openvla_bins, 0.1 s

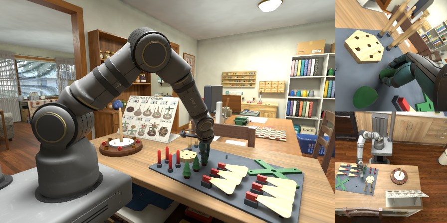R 157 199 728, 1 99 15, 42 -14 90, 20, tips 13 21 104, 20 53 106, 5 54 106. Base. Camera 1190, 0 -99 -16

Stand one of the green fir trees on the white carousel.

127 119 128 128 128 128 16 128 128 128 128 128 128 128 128 128 128 128 128
